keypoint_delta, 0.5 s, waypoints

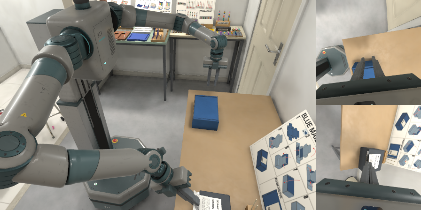R 103 706 323, 60 79 -11, 78 -61 -14, 0. L 302 684 1019, 0 100 0, 98 0 -19, 27. Base. Camera 1590, -2 64 77, 100 4 0

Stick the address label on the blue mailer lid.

R510430510500500500500500500 L500501500500499499500499499 B500499500
